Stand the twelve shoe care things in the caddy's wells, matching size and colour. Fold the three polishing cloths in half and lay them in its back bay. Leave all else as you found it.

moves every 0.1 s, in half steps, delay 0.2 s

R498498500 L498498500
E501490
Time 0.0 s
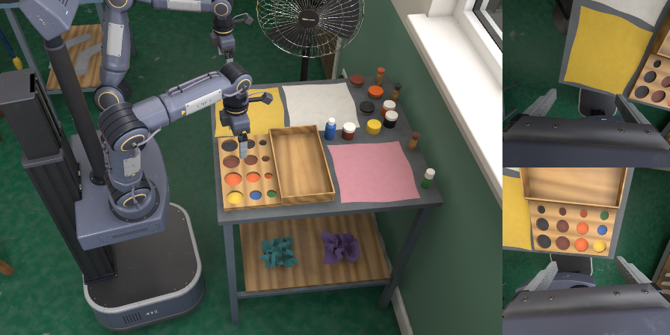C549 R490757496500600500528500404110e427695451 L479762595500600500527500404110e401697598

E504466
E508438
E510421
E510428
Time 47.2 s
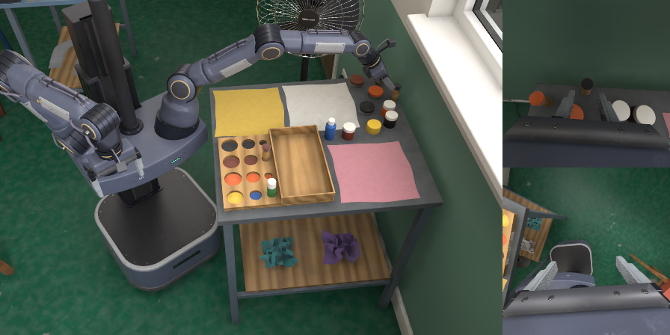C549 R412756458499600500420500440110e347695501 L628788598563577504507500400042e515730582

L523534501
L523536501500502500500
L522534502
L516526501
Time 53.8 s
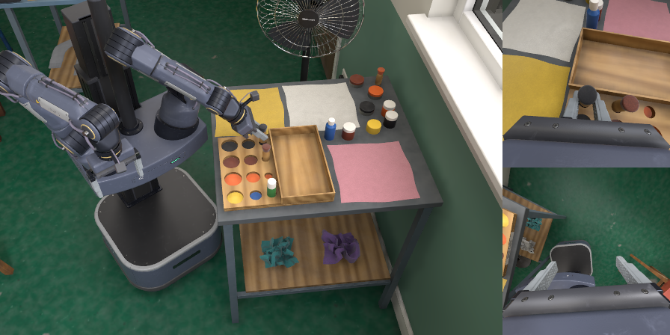C549 R412756458500600500420500440110e347695501 L512794540562577512518500402023e410707546

hold
L501500502
L501502502
hold
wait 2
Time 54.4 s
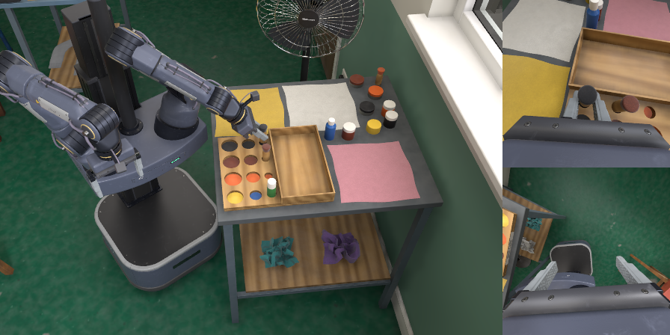C549 R412756458500600500420500440110e347695501 L512794540562577512518501402023e410707546

L501500502
L501504504
L501506504501500498500
L501506504
L499506502
L499504502498500499500
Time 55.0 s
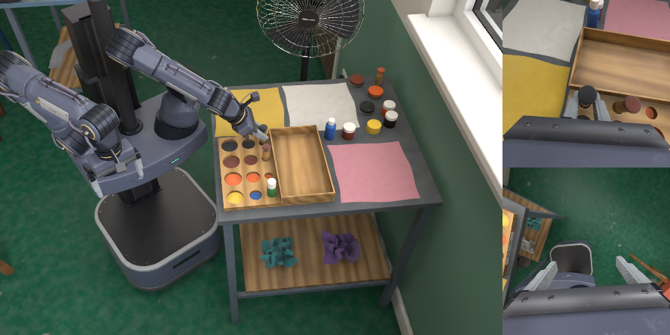C549 R412756458500600500420500440110e347695501 L512795540563577512518501402023e411708545

hold
hold
hold
L500502500
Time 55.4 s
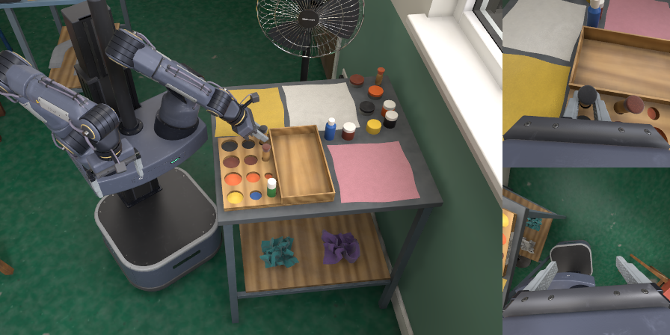C549 R412756458500600500420500440110e347695501 L512796541563577512518500402023e411708544

L500504500499500502500
L499506502
L499508502
L499510502
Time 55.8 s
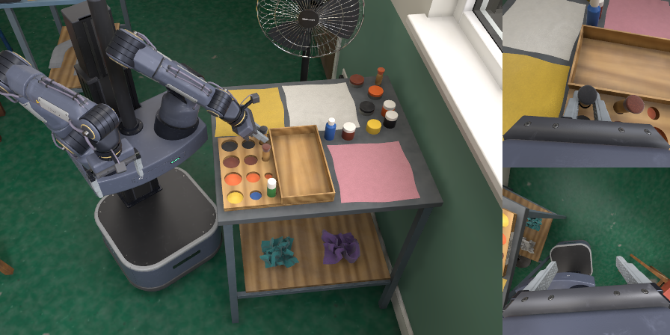C549 R412756458500600500420500440110e347695501 L512797540562577512518500402023e411708544

L499508502
L499506502
hold
hold
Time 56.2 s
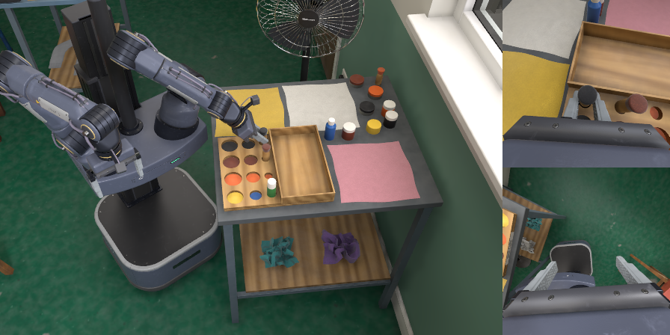C549 R412756458500600500420500440110e347695501 L512799540562577512519500402023e412708543

L499500502
hold
hold
L499500502500500500518
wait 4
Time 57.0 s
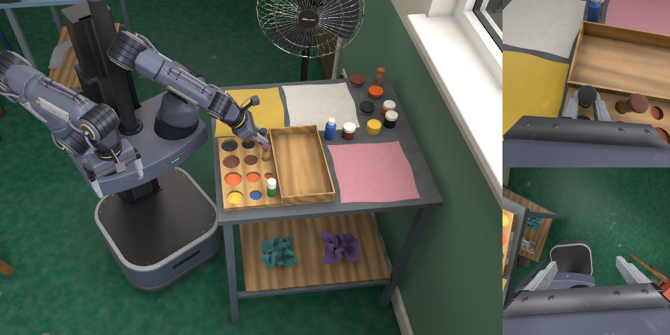C549 R412756458500600500420500440110e347695501 L512799540563577512518500402023e412708543

hold
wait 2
L498480501
L494458500
L490432499
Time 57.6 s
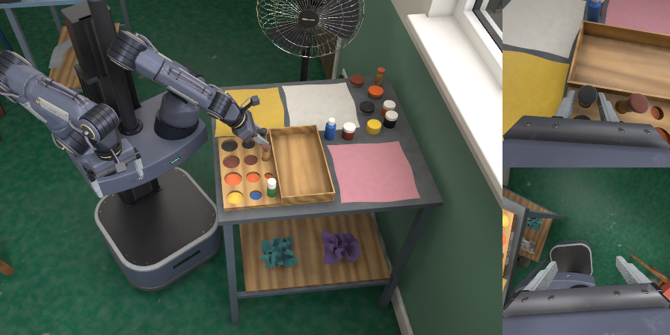C549 R412756458500600500420500440110e347695501 L512799540562577512518500402041e412708543

L491418502
L506416514
L526424531501500502500
L550452548
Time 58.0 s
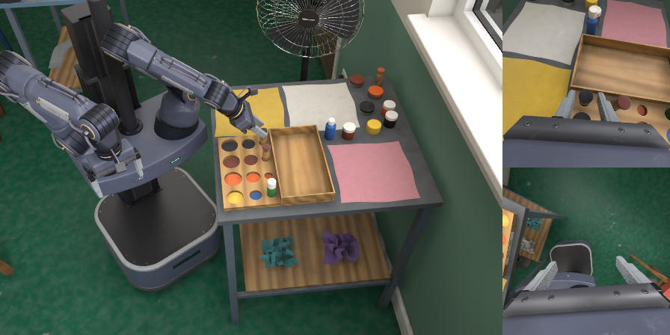C549 R412756458500600500420500440110e347695501 L511784540562577511518500402041e405706554

L569480562499500504500
L578496567
L578498567499500502500
L578498567499500502500
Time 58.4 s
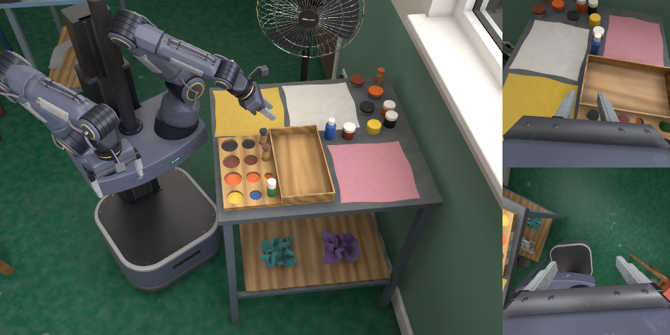C549 R412756458500600500420500440110e347695501 L520775549561579511518500402041e414700558

L578496569499498504500
L579496570499498504500
L576496566499500502500
L576498566499500502500
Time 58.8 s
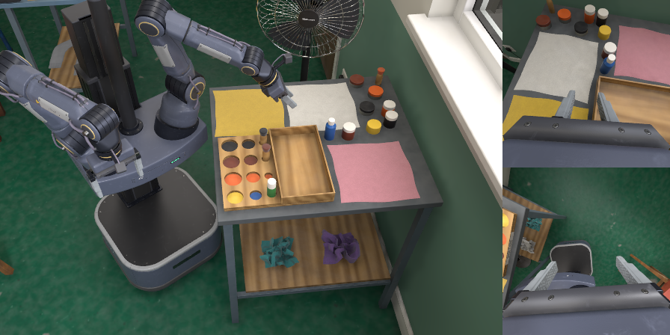C549 R412756458500600500420500440110e347695501 L538775563558581511518500402041e434693564

L576500566499500504500e583496556
L577500565499500504500e582502562
L575502564501500504500e577508563
L563500556e565510555
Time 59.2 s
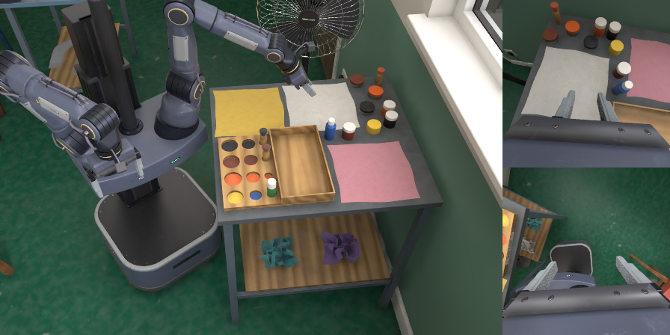C549 R412756458500600500420500440110e347695501 L555775576556582510518500402041e453691574

L557498553e555512533
L554500549498498501500e552516499
L557502553e560524474
L563504556499500502500e569530471
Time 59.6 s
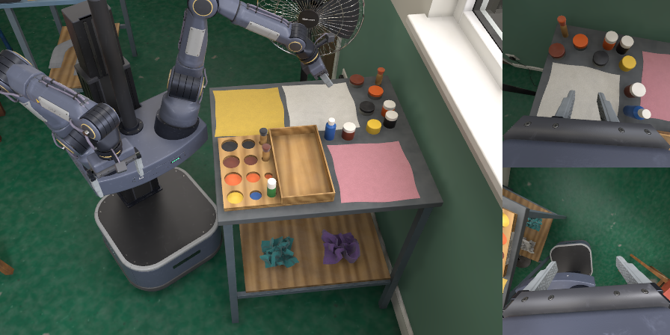C549 R412756458500600500420500440110e347695501 L572775590554584511518501402041e470694584

L567504562499500504500e576536483
L572504565499500504500e581542501
L577504571499500504500e584550512
L577506571
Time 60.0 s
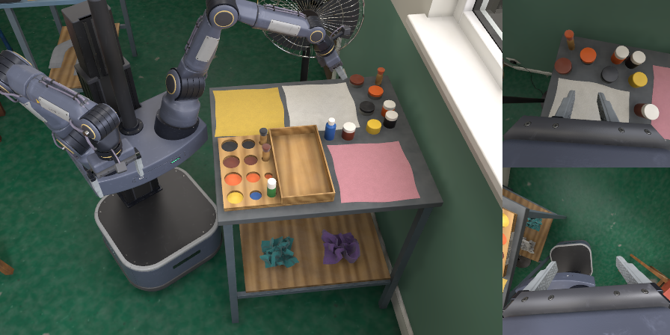C549 R412756458500600500420500440110e347695501 L584776599551585510519500402041e482699579

L577512565501498502500
L577518556501498502500
L574528545499500502500
L564536531
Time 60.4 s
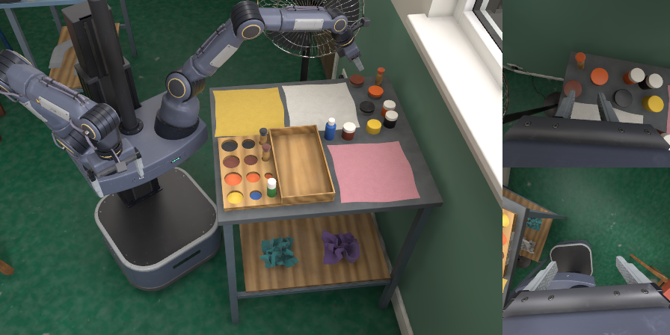C549 R412756458500600500420500440110e347695501 L602778613549587510519500402041e500712582

L549534519
L535526510
L519512506
hold
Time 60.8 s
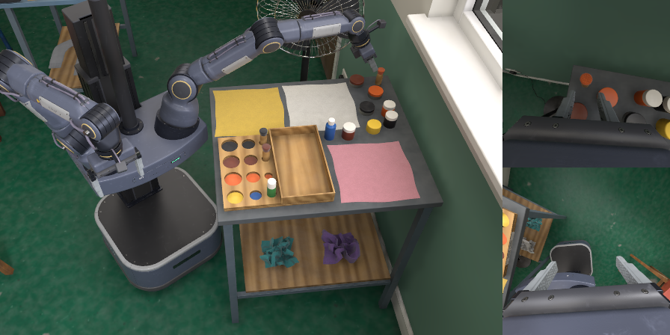C549 R412756458500600500420500440110e347695501 L616786620547588509519500402041e514729588

hold
hold
hold
L498498499
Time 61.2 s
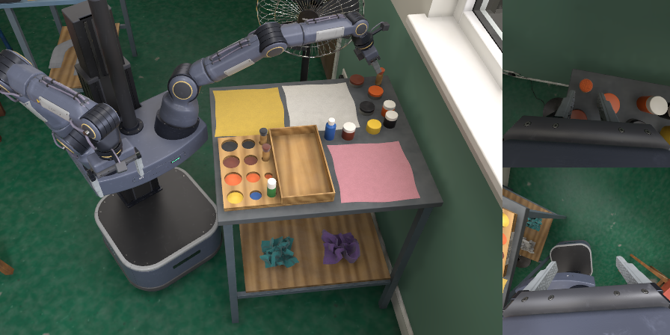C549 R412756458500600500420500440110e347695501 L619788620548587509519500402041e517733589

hold
L496496499
hold
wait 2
L502506501
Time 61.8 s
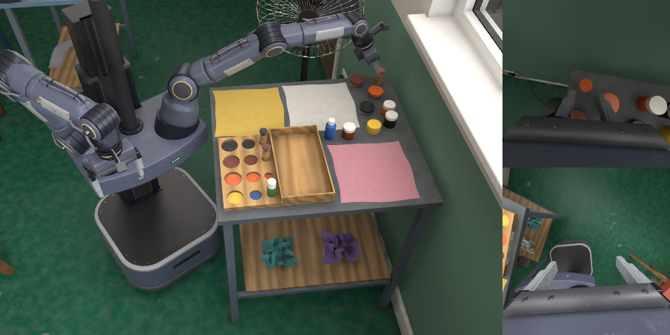C549 R412756458499600500420500440110e347695501 L619788620548587509519500402041e516732589

L508518502
L513532504
L517540505
L519540506
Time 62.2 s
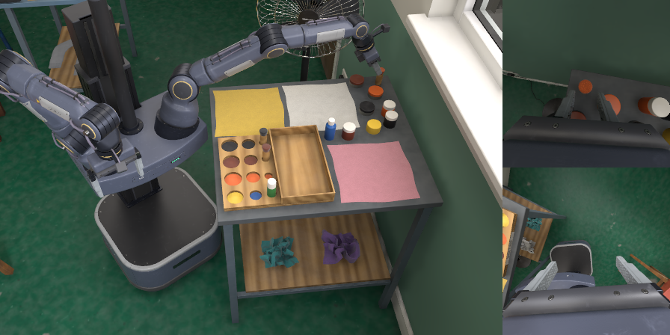C549 R412756458499600500420500440110e347695501 L620790620548587509519500402041e517734589

L517538507
L512528503501500498500
L508518502
L502508501
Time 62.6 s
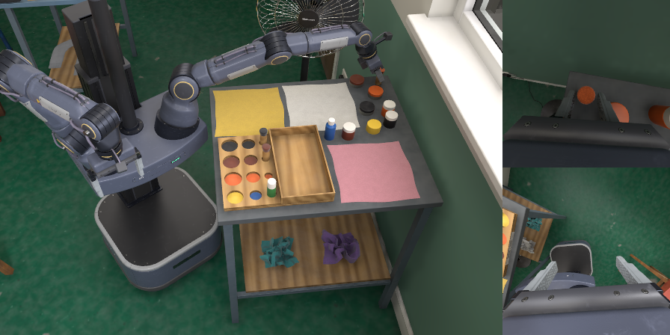C549 R412756458499600500420500440110e347695501 L625800622548587510519500402041e522744592

hold
hold
hold
hold
hold
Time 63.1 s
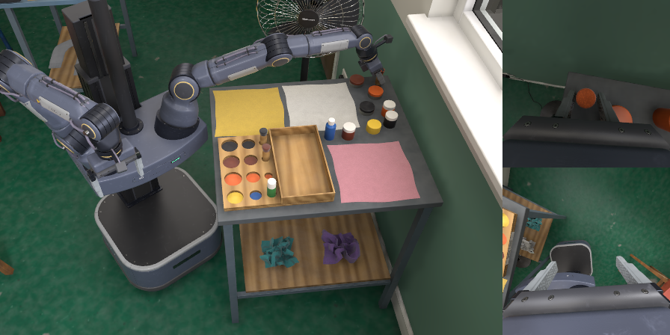C549 R412756458499600500420500440110e347695501 L625801622548587510519500402041e522745592

L498496501
hold
hold
hold
L498498501500500500496
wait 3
L498496499500500500496
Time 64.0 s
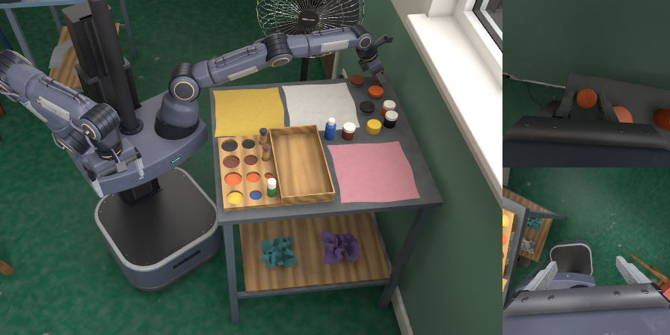C549 R412756458499600500420500440110e347695501 L625801622548587510519500402037e522745592

hold
L498498501500500500496
hold
L496496501500500500496
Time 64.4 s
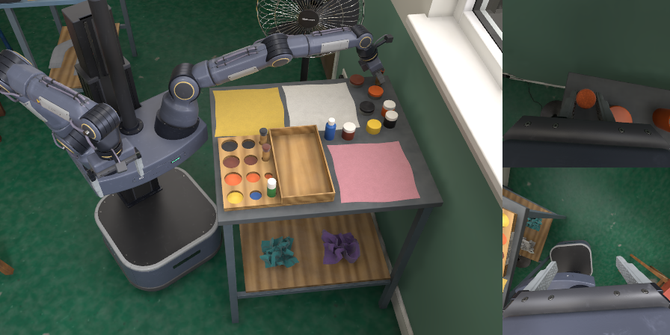C549 R412756458499600500420500440110e347695501 L625801622548587510519500402029e522746592

L496496499
L498496499501500498496
hold
hold
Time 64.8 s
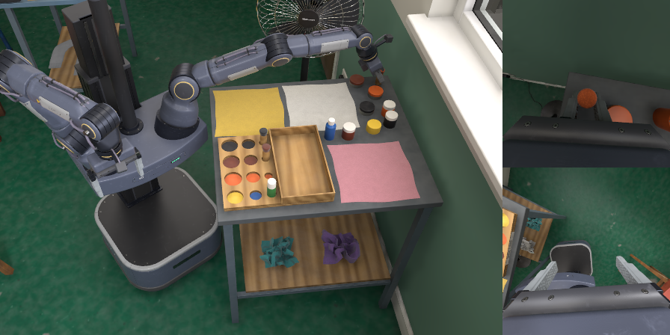C549 R412756458499600500420500440110e347695501 L625801622548587510519500402024e522745592

L498498499500500500496
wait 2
L492480500
L486458498
L478432496
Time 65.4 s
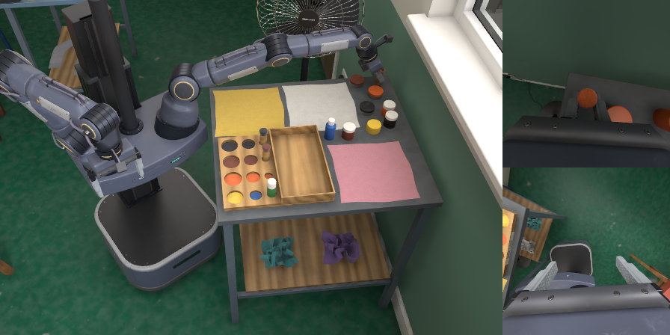C549 R412756458499600500420500440110e347695501 L625801622548587510519501402023e522745592

L472420490
L459424471
L446440451e452418450
L437462438e443420446
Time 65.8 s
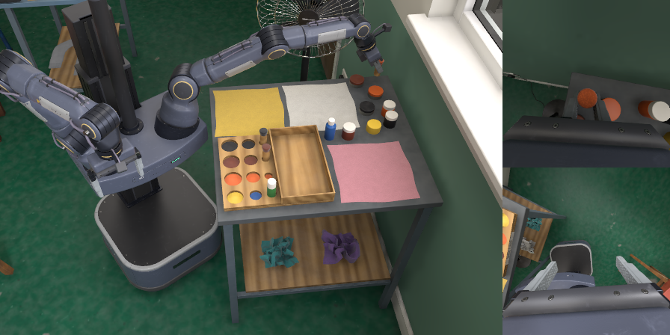C549 R412756458499600500420500440110e347695501 L620787620549587510519501402023e518736590

L433480430499502502500e440426451
L432486426
L433488424500502500500
L432488426500502500500
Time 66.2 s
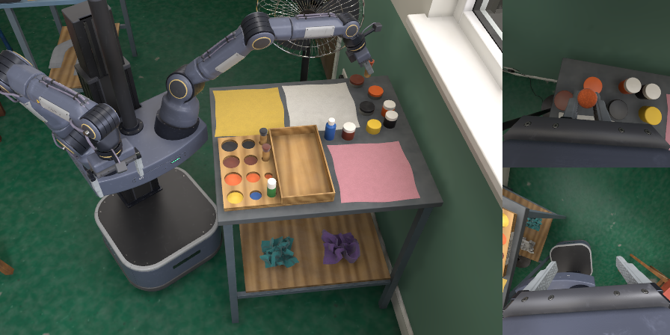C549 R412756458499600500420500440110e347695501 L607780606549587509518500402023e506718580

L432488426499502502505
L434488426
L434488422500502500500
L434488422e435468479
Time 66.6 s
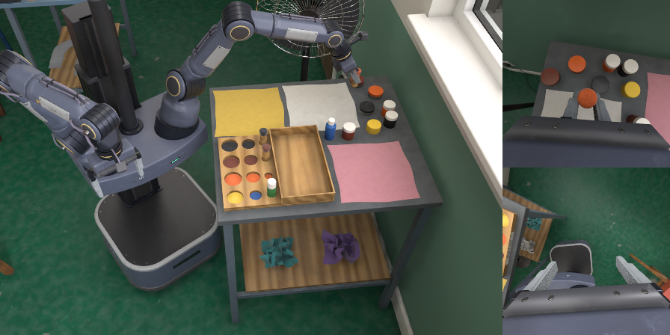C549 R412756458499600500420500440110e347695501 L593778590549587509517500401023e491706574

L433488424500502500500e439474480
L433492424499502502500e443478481
L433492424e443480481
L434494422500502500500e442484477
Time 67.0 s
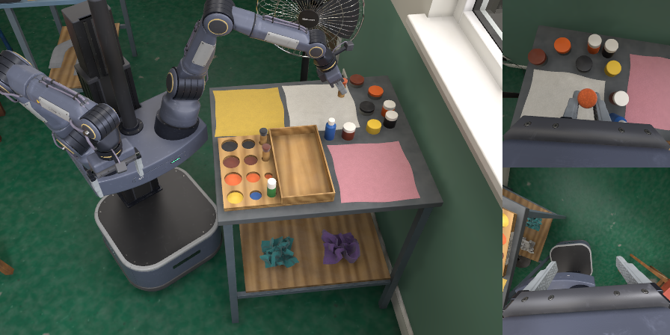C549 R412756458499600500420500440110e347695501 L578776574549587508515500401023e477699571

L435496422500504500500e445488473
L433498424
L433498424
L433500424500502500500
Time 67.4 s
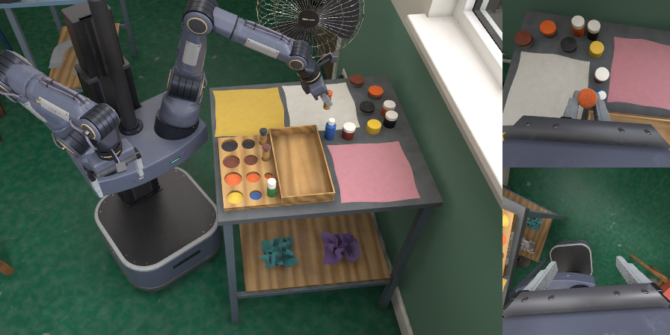C549 R412756458499600500420500440110e347695501 L564775558549587507514500401023e465695566

L433500424
L433500424
L435502424499502502500
L433502424
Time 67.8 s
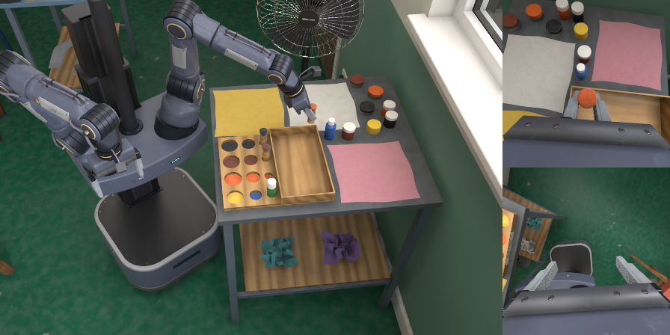C549 R412756458499600500420500440110e347695501 L549775541549587507513500401023e452694560

L434502426500504500500
L433500424
L435500424
L435500424498502501500
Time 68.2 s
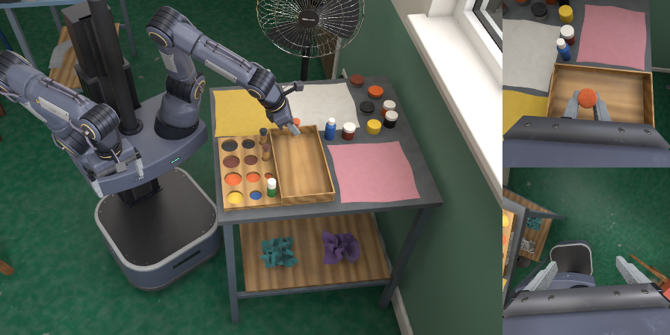C549 R412756458499600500420500440110e347695501 L535776525549587506511501401023e441696553

L436506427
L442520435500502500500
L452540444500502500500
L470558468
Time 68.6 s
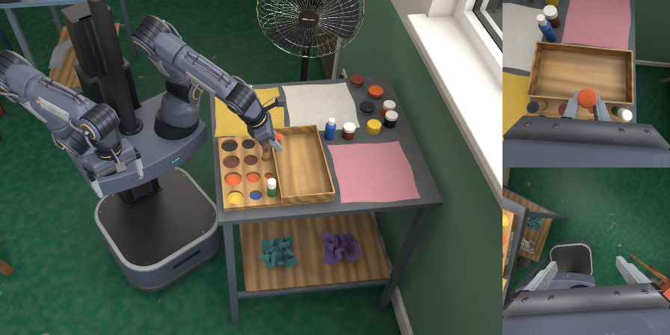C549 R412756458500600500420500440110e347695501 L521777509549587505510500400023e431700548

L490568491
L499558502
L501542502
L499522502
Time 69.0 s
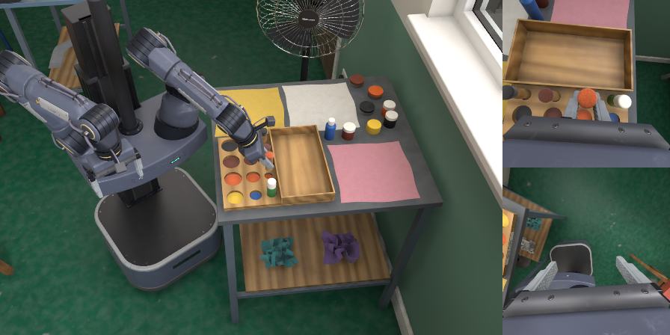C549 R412756458500600500420500440110e347695501 L515791503549587505509500400023e427706539

hold
hold
hold
hold
L501498502
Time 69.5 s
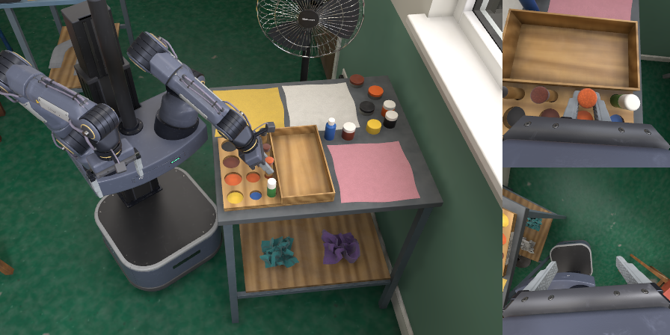C549 R412756458500600500420500440110e347695501 L515794503549587505509500400023e428706538

hold
L501500502
L501500502
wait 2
L499500502
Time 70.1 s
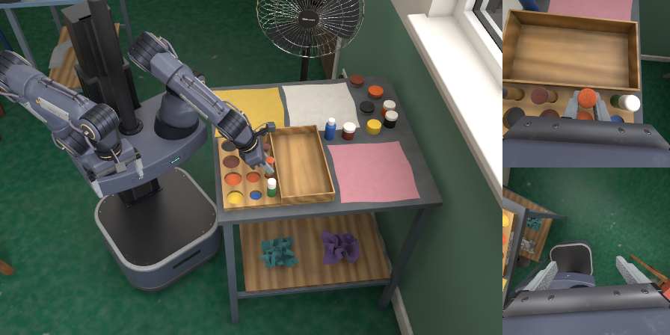C549 R412756458500600500420500440110e347695501 L516794503549587505509500400023e428706538

L499504502
L499506504
L499508504
L499506502500502500500
L499504502
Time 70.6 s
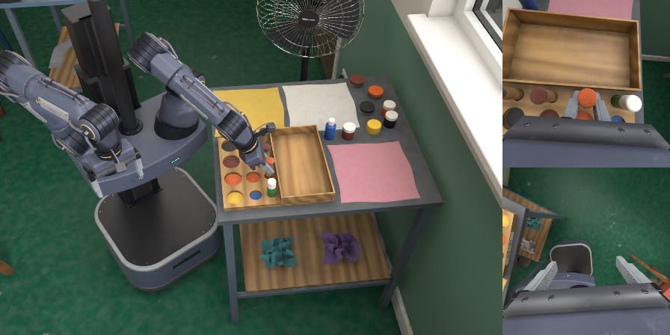C549 R412756458500600500420500440110e347695501 L516795503549587505509500400023e428707537

hold
hold
hold
L499500502
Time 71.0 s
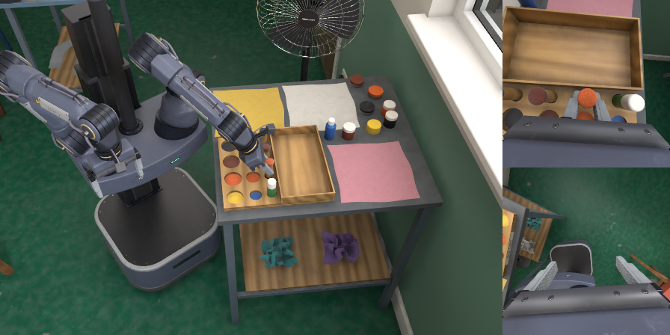C549 R412756458500600500420500440110e347695501 L516796503549587504508500400023e428707537

L499504502502498501500
L499506502
L499508502
L499508502
L499508502
